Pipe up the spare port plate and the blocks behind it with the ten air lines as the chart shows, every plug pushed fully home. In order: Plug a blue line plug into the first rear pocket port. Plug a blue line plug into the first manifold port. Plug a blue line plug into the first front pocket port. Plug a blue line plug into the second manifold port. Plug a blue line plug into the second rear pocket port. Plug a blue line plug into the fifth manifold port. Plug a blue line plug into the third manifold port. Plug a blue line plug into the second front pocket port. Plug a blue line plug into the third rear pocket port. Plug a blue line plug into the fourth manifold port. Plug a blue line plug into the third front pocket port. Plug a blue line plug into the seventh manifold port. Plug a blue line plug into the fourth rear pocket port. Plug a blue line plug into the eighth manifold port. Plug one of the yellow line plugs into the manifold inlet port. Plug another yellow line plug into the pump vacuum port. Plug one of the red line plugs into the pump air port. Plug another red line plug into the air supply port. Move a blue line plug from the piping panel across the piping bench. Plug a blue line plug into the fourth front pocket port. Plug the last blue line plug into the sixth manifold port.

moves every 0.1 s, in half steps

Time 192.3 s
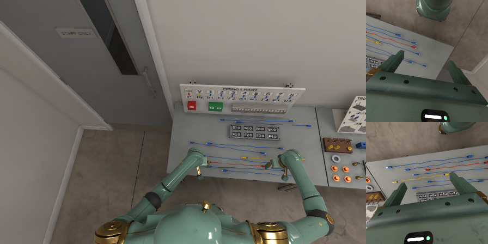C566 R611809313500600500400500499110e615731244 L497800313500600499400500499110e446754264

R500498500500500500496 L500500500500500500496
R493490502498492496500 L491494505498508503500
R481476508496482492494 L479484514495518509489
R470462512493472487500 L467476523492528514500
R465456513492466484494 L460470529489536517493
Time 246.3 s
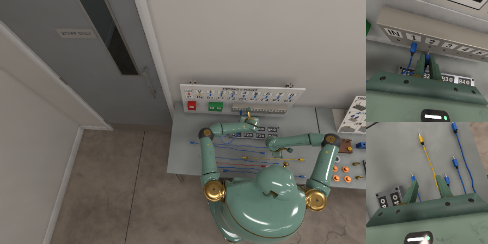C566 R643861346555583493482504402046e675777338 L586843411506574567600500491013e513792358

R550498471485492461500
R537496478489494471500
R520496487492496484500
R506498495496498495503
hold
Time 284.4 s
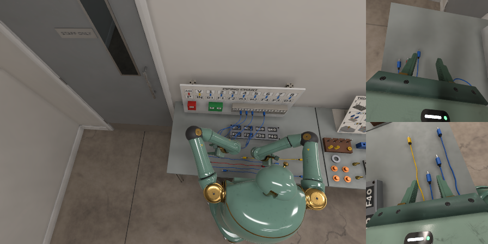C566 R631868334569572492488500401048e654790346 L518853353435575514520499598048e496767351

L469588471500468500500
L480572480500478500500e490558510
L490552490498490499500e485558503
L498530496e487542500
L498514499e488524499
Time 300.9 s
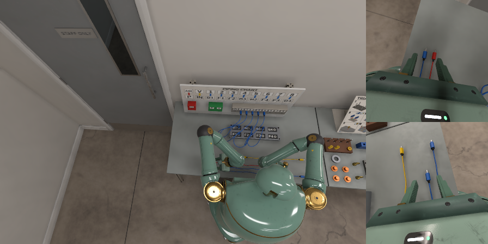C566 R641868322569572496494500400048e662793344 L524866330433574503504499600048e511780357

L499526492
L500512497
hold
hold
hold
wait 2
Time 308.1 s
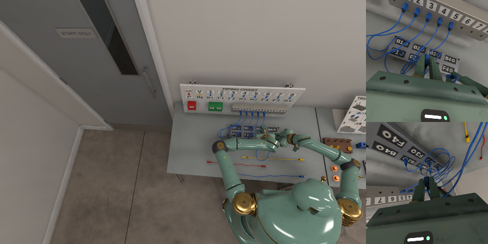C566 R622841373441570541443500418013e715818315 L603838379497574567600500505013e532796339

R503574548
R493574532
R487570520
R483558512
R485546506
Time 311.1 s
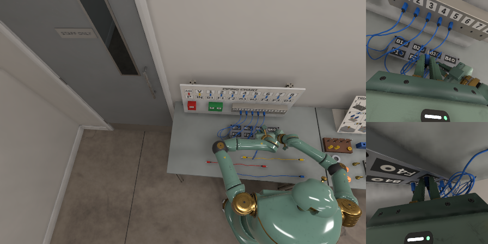C566 R619870383441568543442501419013e706832312 L603837379497574567600500505013e532796339

R500522497
R499500502500500500500
hold
hold
hold
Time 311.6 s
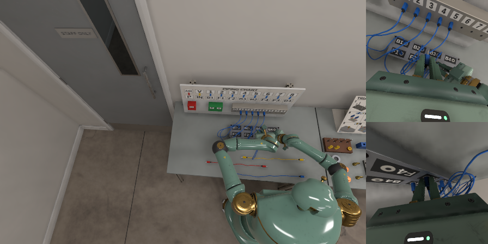C566 R619870383440568543442500419013e706832312 L603838379497574567600500505013e532796339

hold
hold
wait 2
R499500502500500500515
R499500502500500500510
hold
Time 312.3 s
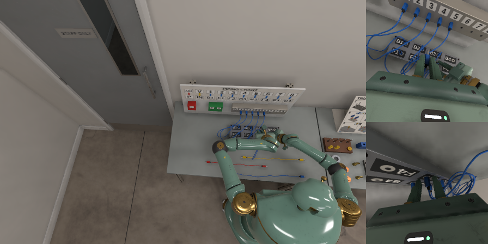C566 R618870383440568543442500419025e706832312 L603838379497574567600500505013e532796339

hold
R504496495
R517482488
R533462477
R547444463
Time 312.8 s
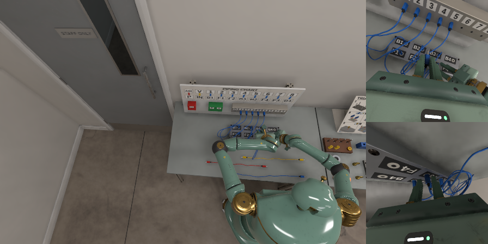C566 R622866381441568543442501419023e710831310 L602838379497574567600500505013e532796339

R558434451498498496500 L503500500
R559438440492494481500 L521502506500502500500
R554450430486490466500 L543504516500506500500
R547460425483486457500 L566506526500508500500
R543468425481486453500 L582508531500512500500
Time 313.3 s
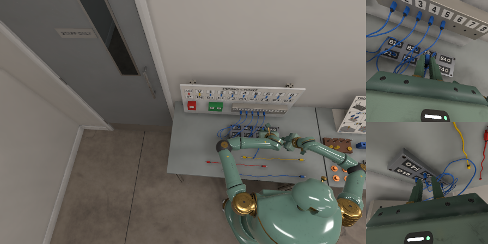C566 R637851364455582534448506415023e724816309 L611839383499575566600500502013e540797341

R542474423479486448500 L590508531501512498500
R542478423480486447500 L587508534503512500500
R543486425479484448500 L577508542503512500500
R545494426479484448505 L562508548501510498500
R545504426480486447500 L540506556
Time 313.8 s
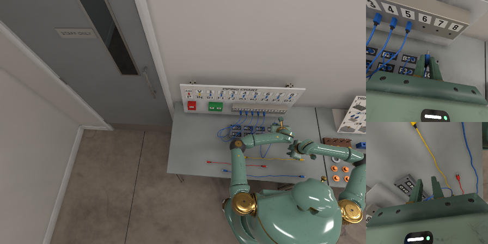C566 R649847344494599515464512407026e721797317 L633842394505575566600501492013e559800341

R543512425480486447508 L520504559
R543522425479486448500 L509502550
R545532426479486448507 L503500538
R546538427480486447500 L502500524
R545542429480486447507 L501498511
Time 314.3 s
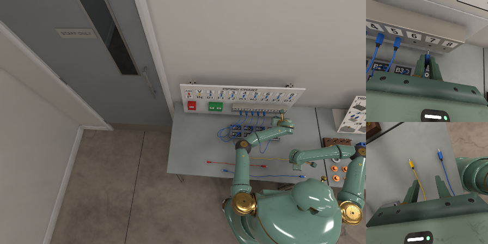C566 R661855324540592501482509402041e709786325 L636843406506575566600500491013e566800341

R541544431482488448500 L499498504
R537546435483488454500e418522528
R527546455487492467500e444538517
R514542475493496482500
R505526491
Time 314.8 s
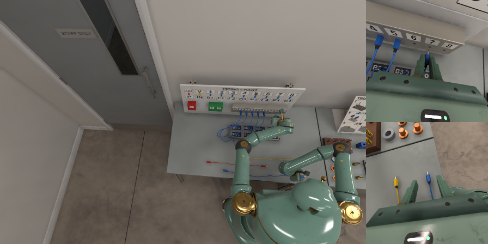C566 R669867311569572495492501400048e692791331 L636843406506574566600500491013e566801341

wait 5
R500498500
hold
hold
hold
hold
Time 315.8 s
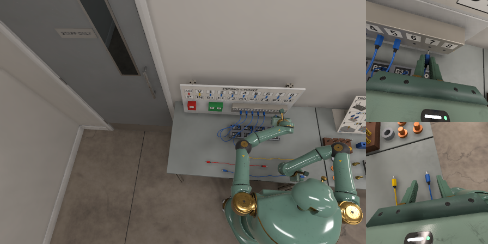C566 R669868311569572495492500400048e691792331 L636843406506574566600500491013e566800341

L502498501
L504498505
L502498507
L501500508
L501498508
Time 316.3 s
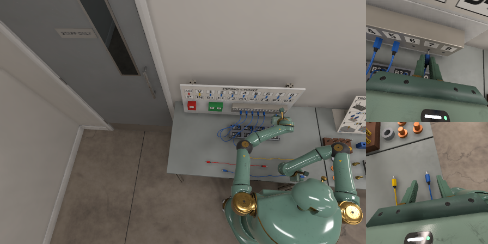C566 R669868311569572495492500400048e691792331 L636843408506575566600500491013e568800340

L501498508
L501498508
L501500508
R500500500 L501500511
L500500513
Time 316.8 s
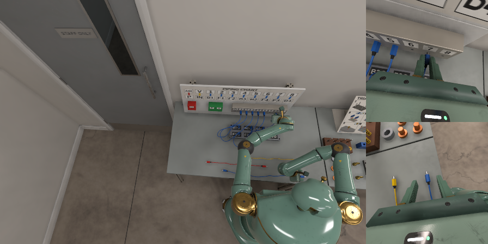C566 R669868311569572495492500400048e691792331 L637843411506575566600500491013e570800340

L500500513
L501500516
L501500518
L501500518
L502500501500500500500
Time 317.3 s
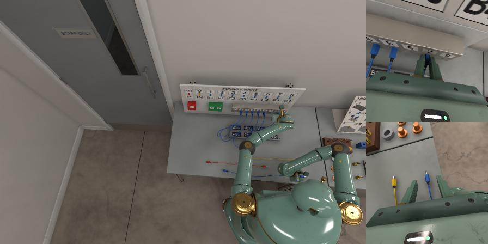C566 R669868310569572495492501400048e691792331 L637843412506576565600500491013e572800340

L500500503503500500500
hold
L500500503
hold
hold
R494500472500502500500
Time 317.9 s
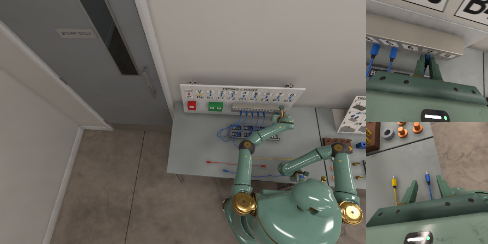C566 R669868311569572495492500400048e691792331 L637843412506575566600500491013e571800340

R488498447500504500500 L500500503503502500515
R487498442 L500500503503502500509
R488498447498504499500e474508505 L500498497
R493498467e486510502 L499478479
R497498488 L494460462500498500500
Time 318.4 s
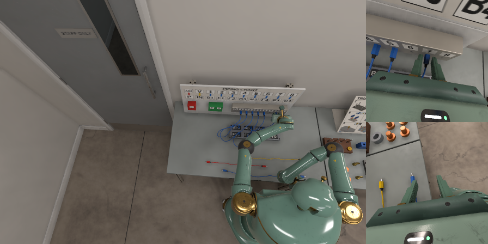C566 R666868298569572493490500401048e684794332 L637841411506574567600500490022e569799340

L478456440500490500500
L460464424500482500505
L438490419500470500500
L424518421498462499500
L419530425497458500500e460496502
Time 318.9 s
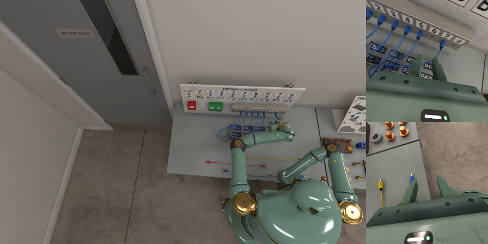C566 R666868298569572492489500401048e684794332 L624836392494574567599499511027e557798342

L418532424499458502505
L418532424499456502500
L417532421497456500503
L417532421497456500500
L417532421498456503500
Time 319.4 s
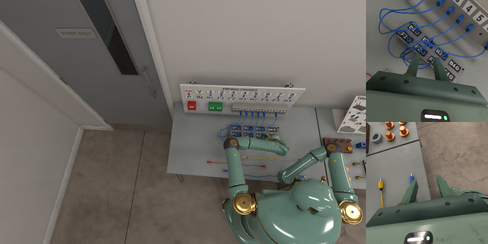C566 R666868298569572492489500401048e684794332 L602845371470574560588498547035e548792342

L417532421498456503500
L417532421497456500505
L417532418497456500500
L417532418499456502503
L420530418499456502500e490484497
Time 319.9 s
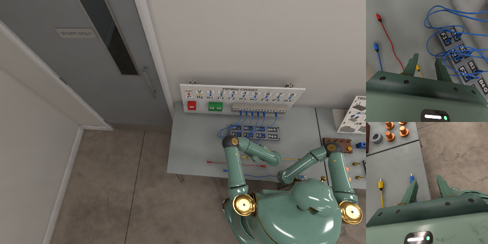C566 R666868298569572492489500401048e684794332 L580853350449574543563498578043e545780341

L420530418497456500500
L420532418497456500500
L422532417497456500505
L426530420497458500500e466514494
L432532427499462502500e461522495
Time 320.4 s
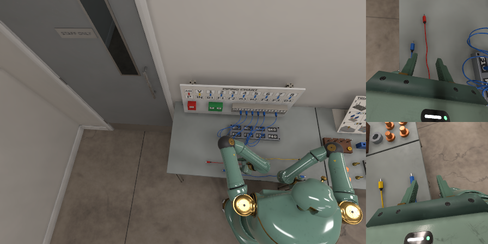C566 R666868298569572492489500401048e684794332 L559862328437575520529499596048e538781340

L454536449499474502500e475532496
L478536473499486502500
L493524489
L498512496
hold
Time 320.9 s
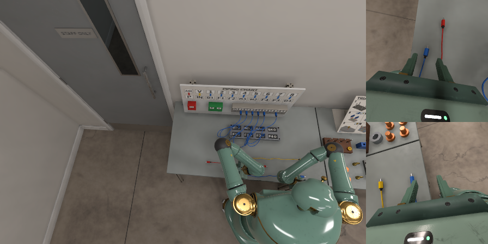C566 R666868298569572492489500401048e684794332 L553869321434574512516499599048e535787340

hold
hold
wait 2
R502500514
R502500530
R503500545500498503500
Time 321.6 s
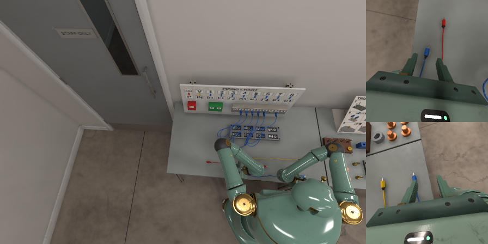C566 R666868301569572492489500401048e686793331 L553869321434574512516499599048e535788340

R504500554
R505498542
R503498525e514502498
R501500516
R501500508
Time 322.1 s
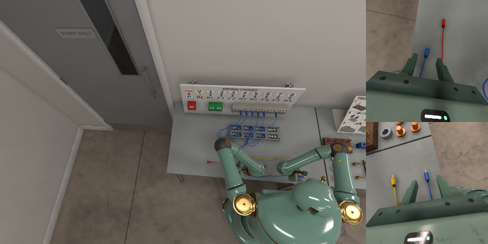C566 R667868311569572493490500401048e690792331 L553869321434574512516499599048e535788340

hold
hold
hold
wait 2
R518516496500498500474 L479512501500506500475
R535534494500496500500 L459526504498510499500
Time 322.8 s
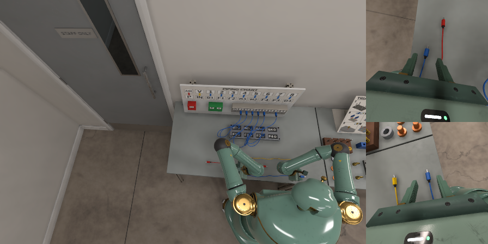C566 R669869311569572494491500400038e692793330 L551870321434574513518499598048e533789339

R532540494501496498500 L462536503498508499500e451538482
R521540496 L475538503e462546483
R511528499 L488528503e473540486
R503514500500500500478 L497514500500502500477e486526492
R500506500 L501506498
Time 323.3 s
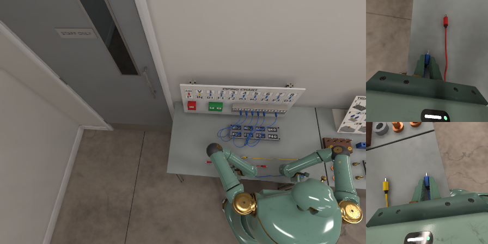C566 R674878311570572495492500400013e696801329 L545878322435574515522500598013e524798336

L501504498501500498500
R501504498499500502500
R498500499 L501500498
R493476499 L507476498
R486446502500500503500 L516446499500502500500
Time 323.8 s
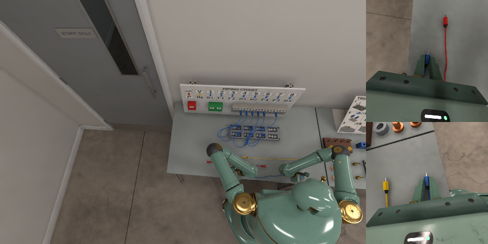C566 R673876311569572495493500400013e695799329 L546876322435575515522500597013e524796336

R478424518506506512500e516434499 L535430514500512500500
R475416539511510521500e541430489 L556430533499524502500
R475422562516516532500e561444476 L574446552500536503500
R471432576519518540500e576466468 L584462565502542501500
R471436584524520544500e577484463 L586468569500546500500
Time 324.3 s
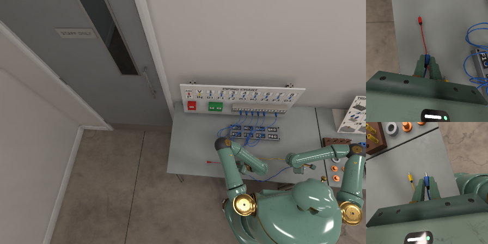C566 R667855323550587498481508402013e707783325 L562861332441574531546500589013e536784340

R471438586526520545500 L586468572500548500500
R471446586523520546500 L587470570503548500500e521514506
R471454586525520547500 L587470570503548500500e515528504
R471466589526520545500 L589470571503548500500
R471476589526520545500 L590468570501548498500
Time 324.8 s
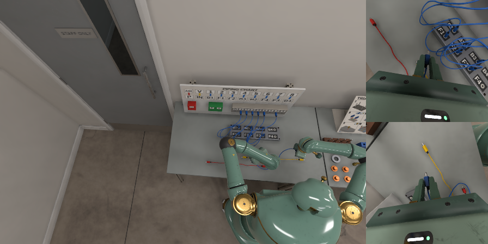C566 R659842347511599513458516411013e721786317 L586852352459574553579501561013e543788341

R470488588525522547500 L590468567501548498500
R471500589526522548500 L590468567504548498500
R473510590527520546500 L589468569504548498500e509570495
R473518590527520546500 L589468569503548500500
R473524590526520548500 L587470564503548500500
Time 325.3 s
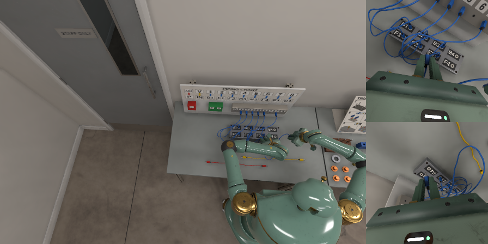C566 R651842371475590536435512425013e725802313 L610844370486575565598501521013e546802341

R476530587526520545500 L583472559502546497500
R476538580522518540500 L569476548502538497500
R476548570518516532500 L550480536504528498500
R479558550513510520500 L528488519503516500500
R481564531508504509500 L509496507
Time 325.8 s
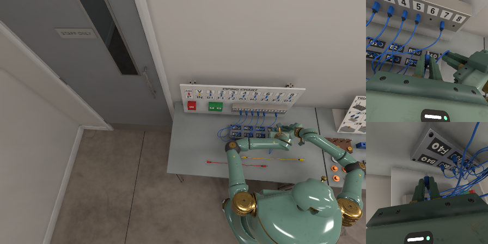C566 R644853391455571554423500436013e721819310 L627839382506574567600500491013e552805341

R485558519505502504500
R489546511 L498500499
R492528507
R496514502
hold
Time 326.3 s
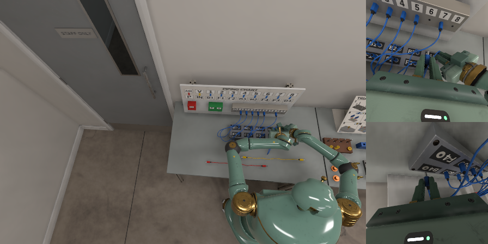C566 R642864395454569556423500436013e716824311 L627839382506574567600500491013e552805341

hold
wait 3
R498500499
R497502498
R497504498
R498506499
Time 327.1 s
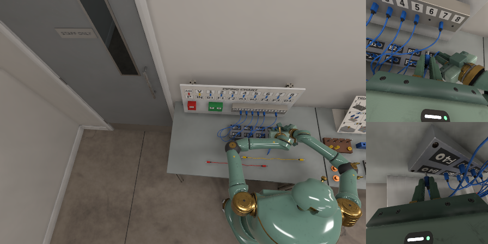C566 R641864394454569556423500436013e716825311 L627839382506574567600500491013e552805341

R498510499
R498510499
R500510500
R501510498
R500510497
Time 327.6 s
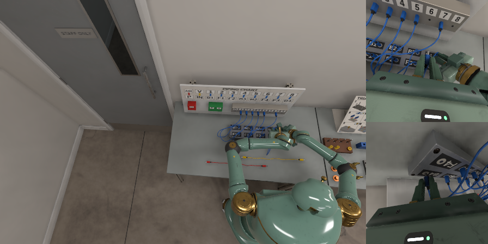C566 R641867394454569556423500437013e715826310 L627839382506574567600500491013e552805341

R500512497
R500514497
R500514497
R498516499
R498520499
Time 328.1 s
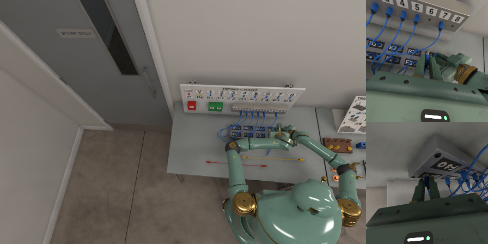C566 R641869394454568557423501437013e715827310 L627838382506574567600500491013e552805341

R498522499
R500522497
R501522498
R499500502500500500500
hold
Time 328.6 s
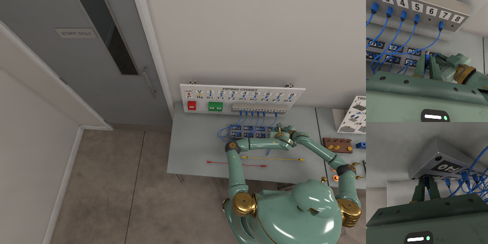C566 R641870394454568557423501437013e715828309 L627839382506574567600500491013e552805341

hold
hold
hold
hold
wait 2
R499500502500500500515
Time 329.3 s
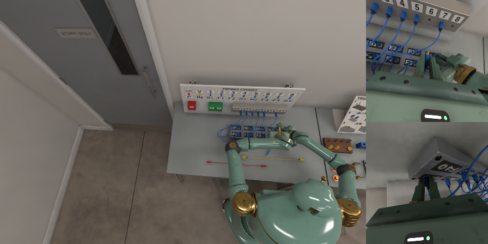C566 R641870394454568557423500437013e715828309 L627838382506574567600500491013e552805341

R499500502500500500509
hold
hold
L503500500
L517502508501500493500
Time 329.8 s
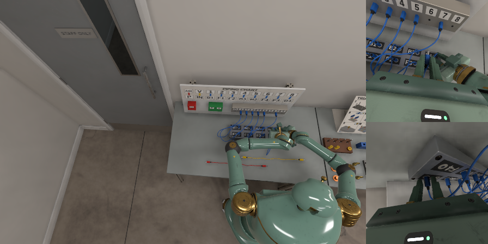C566 R641870395454568557423500437022e715828309 L627839382507574567600499491013e552805341

L537506518499500484500
L556508528497500478500
L567510537498502473500
L561510545498502476500
R502498497 L546508551499502482500
